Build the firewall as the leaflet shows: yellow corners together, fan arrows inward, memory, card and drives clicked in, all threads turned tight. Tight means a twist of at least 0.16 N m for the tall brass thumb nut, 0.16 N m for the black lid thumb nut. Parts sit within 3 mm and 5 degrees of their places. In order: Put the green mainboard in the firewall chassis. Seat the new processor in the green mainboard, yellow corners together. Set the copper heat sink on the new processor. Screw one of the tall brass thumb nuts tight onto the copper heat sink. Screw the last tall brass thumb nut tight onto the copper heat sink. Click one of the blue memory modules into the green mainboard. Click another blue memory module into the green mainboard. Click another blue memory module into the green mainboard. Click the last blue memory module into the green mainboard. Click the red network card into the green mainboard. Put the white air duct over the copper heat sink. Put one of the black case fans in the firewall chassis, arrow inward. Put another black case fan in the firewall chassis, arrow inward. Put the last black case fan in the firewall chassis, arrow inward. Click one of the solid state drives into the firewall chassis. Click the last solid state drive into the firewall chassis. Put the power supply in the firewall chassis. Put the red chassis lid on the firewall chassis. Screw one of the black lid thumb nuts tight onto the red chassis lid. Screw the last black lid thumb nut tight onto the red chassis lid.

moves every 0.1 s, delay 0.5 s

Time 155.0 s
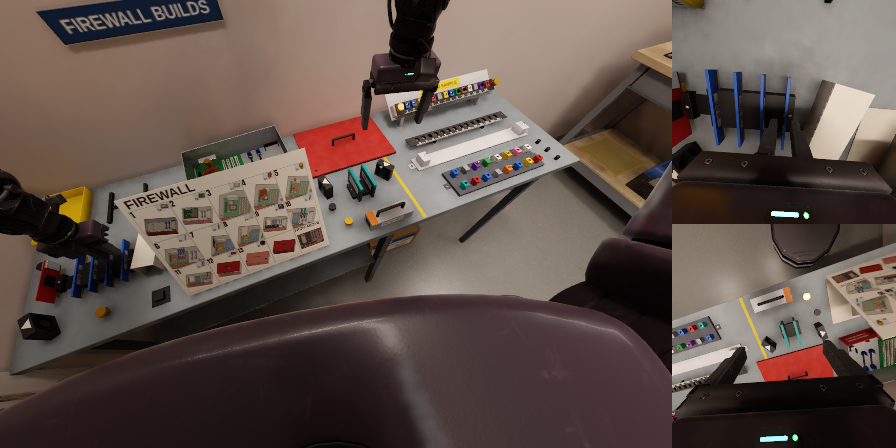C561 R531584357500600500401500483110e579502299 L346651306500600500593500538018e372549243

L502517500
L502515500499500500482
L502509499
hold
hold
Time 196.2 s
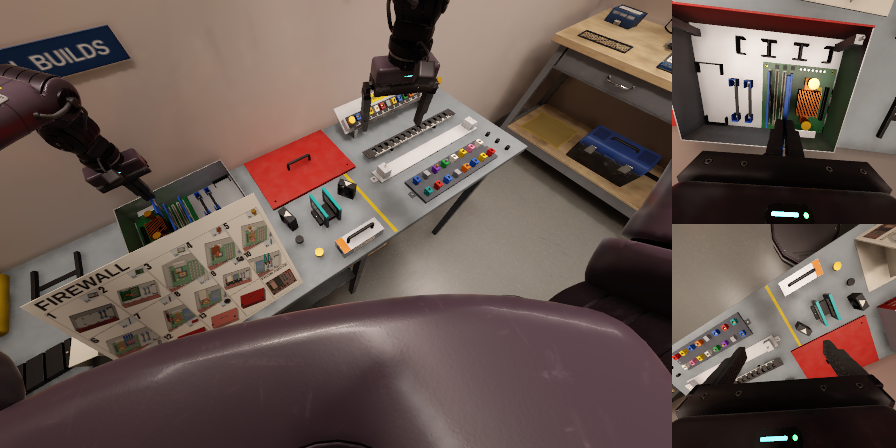C561 R531586357500600500401500483110e578502298 L372630341500600500421500439003e385542269

L504527499
L503535498
L501535498
L501529499
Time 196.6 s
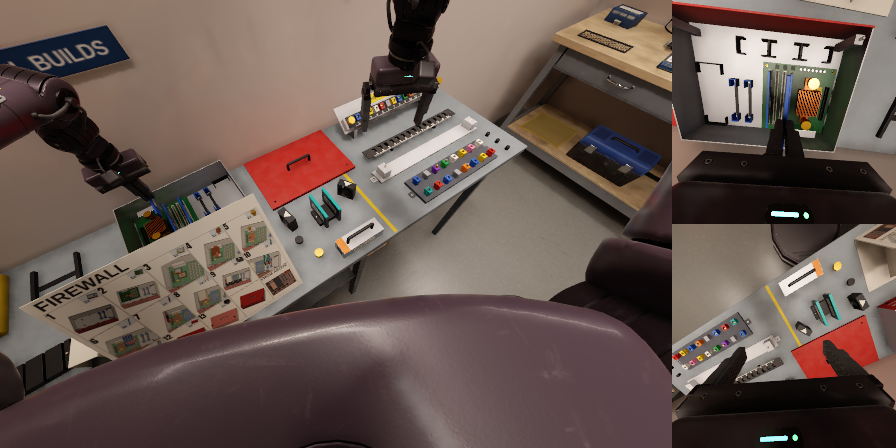C561 R531585357500600500401500483110e579502299 L372631341501600500421501439003e385542270

L501520499
L501511499
L502504498
hold
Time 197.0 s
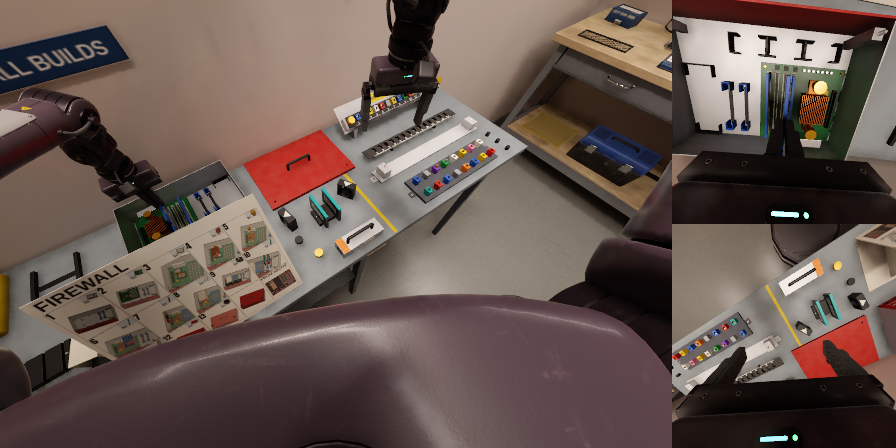C561 R531585357500600500401500483110e578502298 L373644340500600500421500439003e387549272

hold
hold
hold
L501499499
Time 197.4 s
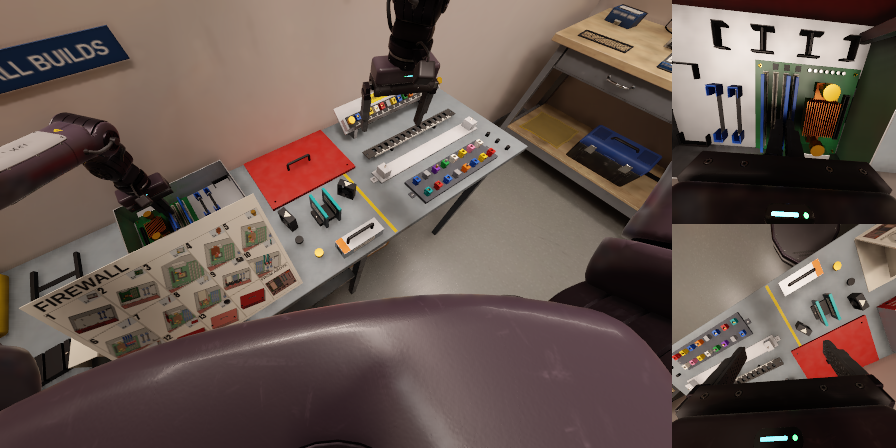C561 R531585357500600500401500483110e579502298 L373652341500600500420500439003e388553273

hold
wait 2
L502500499
L502503501
L502505501
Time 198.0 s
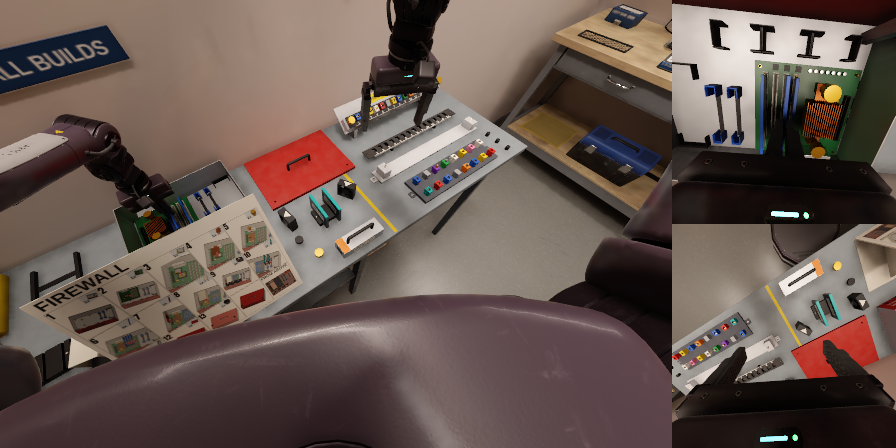C561 R531585357500600500401500483110e579502298 L373652341500600500421500439003e388553273

L501506499
L501506498
L501506498
hold
L502500498
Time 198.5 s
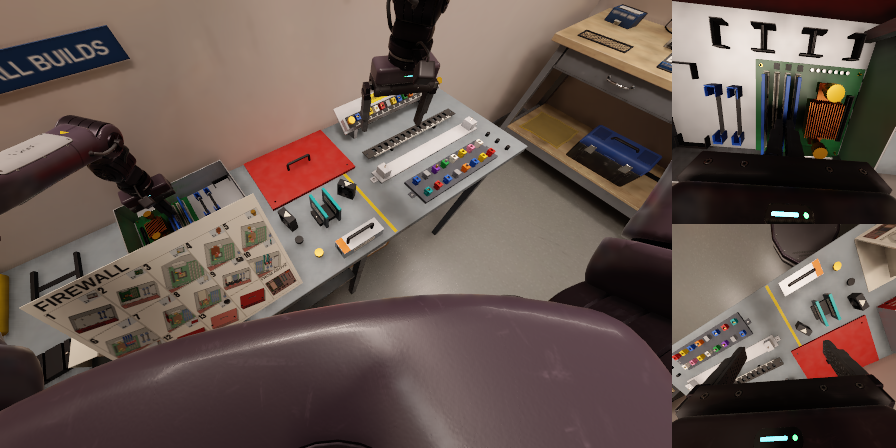C561 R531585357500600500401500483110e579502298 L373654341500600500420500439003e389554274

hold
hold
R501500499 L501506497
L501511496
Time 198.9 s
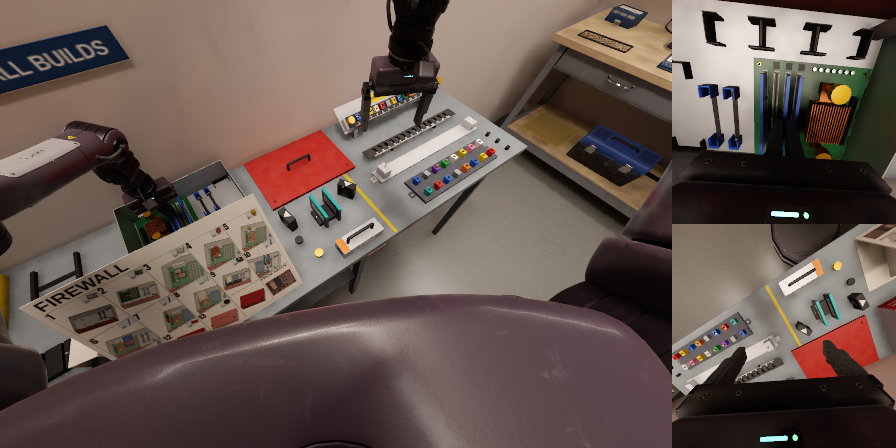C561 R531585357500600500401500483110e579502298 L373656341500600500420500439003e390555275

L500516495
L500521495
L500522495
L500520495
L501513495
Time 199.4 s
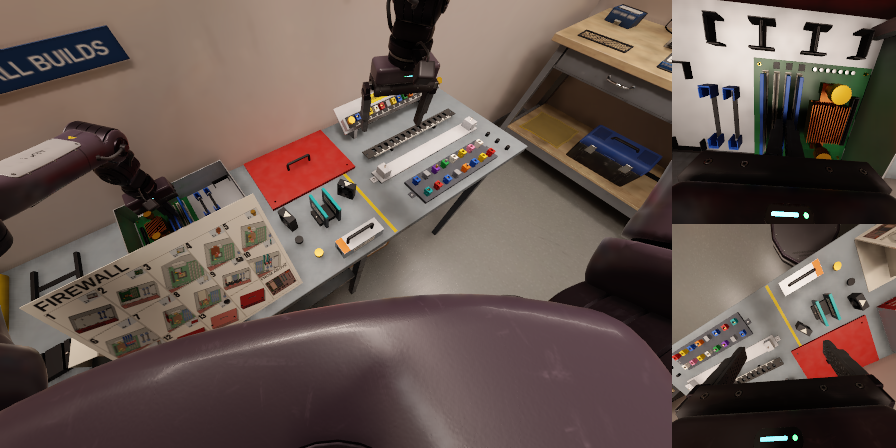C561 R531585357500600500401500483110e578503299 L373656342500600501421500439003e389556275

L501506496e502499502
L501500497
L501496498
hold
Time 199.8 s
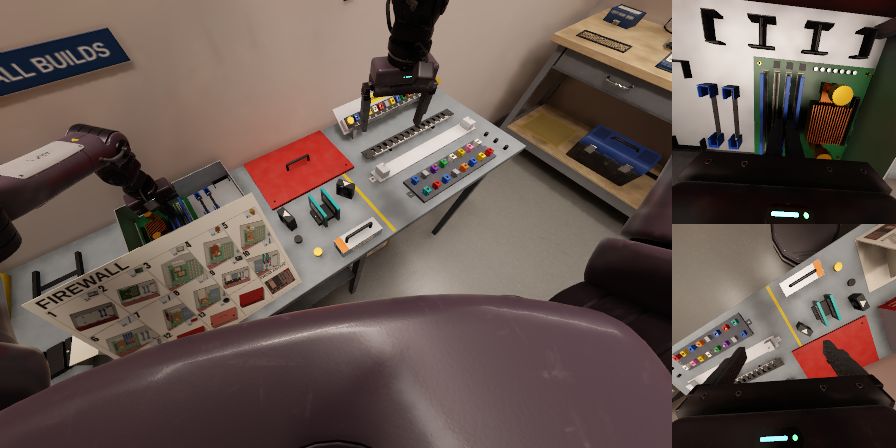C561 R531586358500600500401500483110e576503301 L372657343499600502421500439003e389557277

L502495498
hold
hold
L502495498500500499509
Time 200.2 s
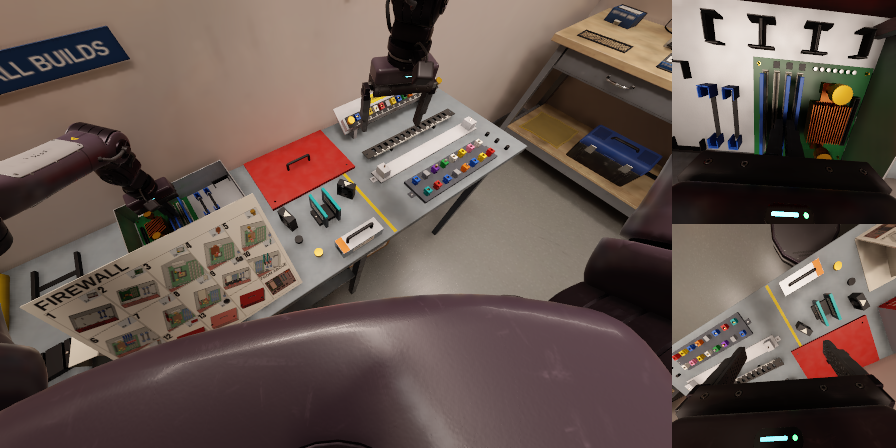C561 R531586357500600500401500483110e578503299 L373657342499600501421500439003e389555275

hold
hold
hold
L502496498500500500509
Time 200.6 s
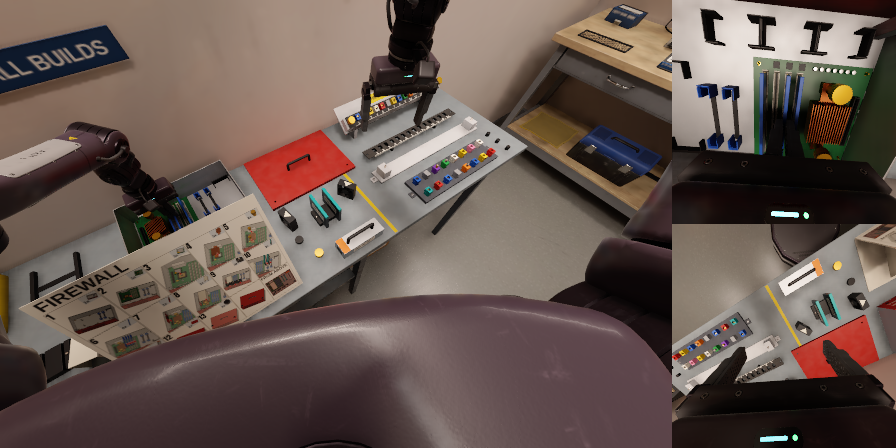C561 R531585357500600500401500483110e579502298 L373657341499600501421500439003e390554274

hold
L501496498500500500509
hold
L501497498500500501509
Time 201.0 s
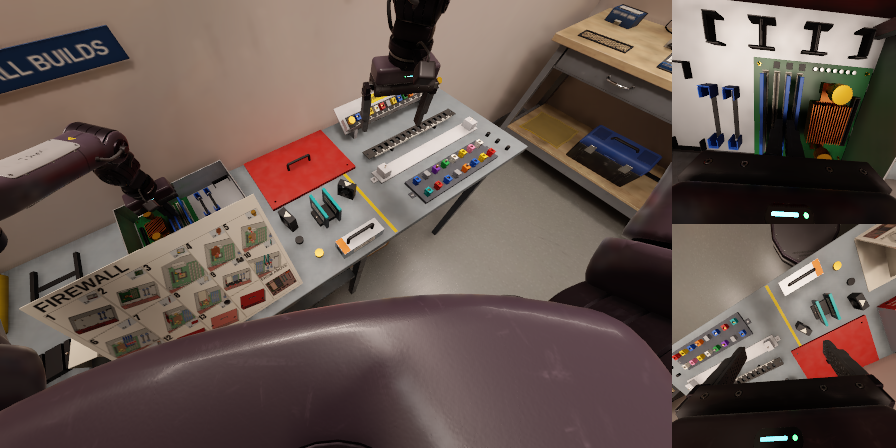C561 R531585357500600500401500483110e579502298 L374657341500600501421500439004e390555274

hold
hold
L502496498
hold
L501496498
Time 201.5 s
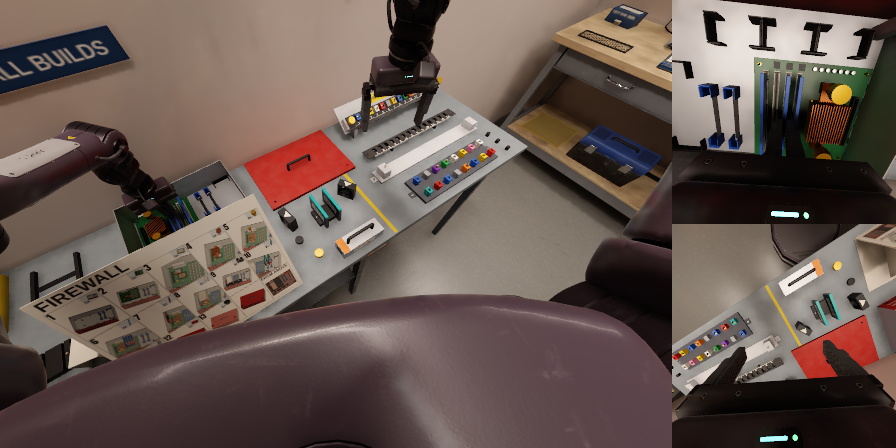C561 R531585357500600500401500483110e579502298 L373656341500600500421501439005e390555274

L501495498
L501494498500500500500
hold
L501496498
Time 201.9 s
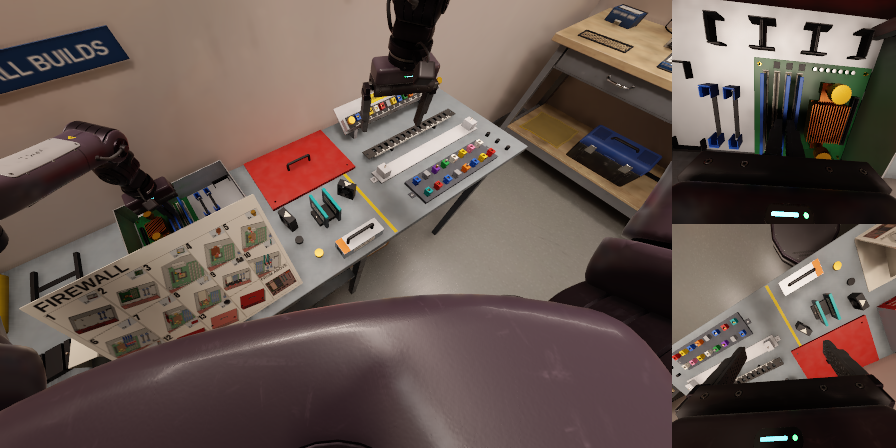C561 R531585357500600500401500483110e579502298 L373656341500600500421500439005e389554274

L502498498500500500497
hold
L501498498
hold
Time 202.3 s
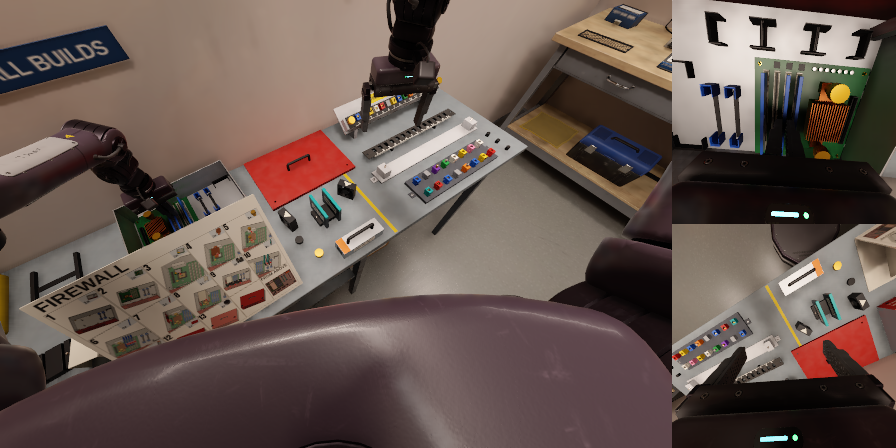C561 R531585357500600500401500483110e579502298 L373655341500600501421500439004e389554274

hold
hold
hold
hold
